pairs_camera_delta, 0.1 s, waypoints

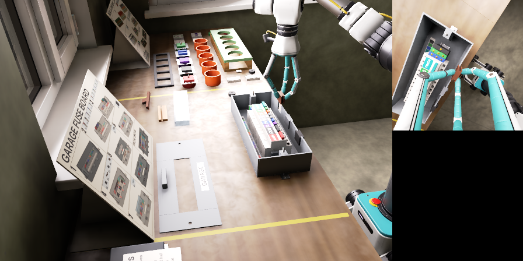R 281 -119 1160, 6 83 56, 99 -11 6, 17, tips 0 -13 201, 14 8 199, -13 8 200. Base. Camera 666, -6 -83 -56

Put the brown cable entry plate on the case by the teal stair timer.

position x=+0 y=+2 z=+2 rotation rx=+0.1 ry=-0.1 rz=-0.3 grip=-14 thumb thumb_x=+0 thumb_y=+11 thumb_z=-4 index index_x=-2 index_y=-7 index_z=-2 middle middle_x=+4 middle_y=-9 middle_z=-2 | base forward=+0 left=-1 turn_left=+0.0
